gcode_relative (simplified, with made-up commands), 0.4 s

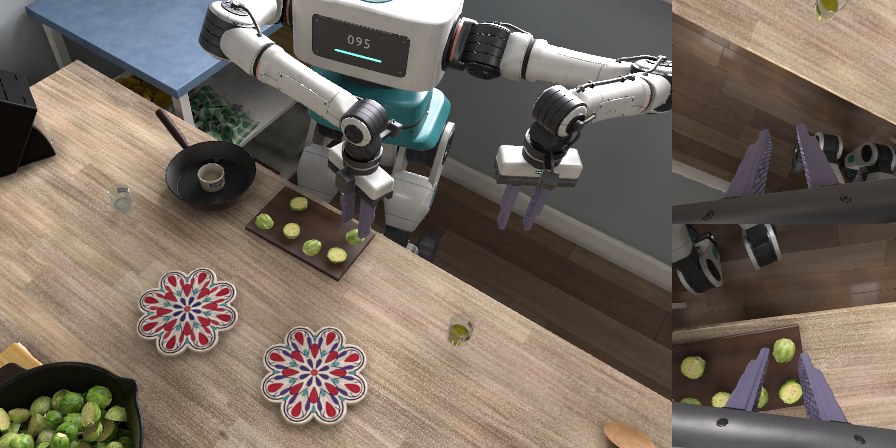R 414 106 57, 0 0 -100, 50 87 0, 39. L 349 390 127, 0 0 -100, 34 -94 0, 35. Base. Camera 1140 329 978, -60 -22 -77, -37 93 3

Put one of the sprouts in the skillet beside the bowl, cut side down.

T1 G91 G1 X-0.6 Y0.3 Z-19.9 A0.0 B0.0 C-0.6 S36.4
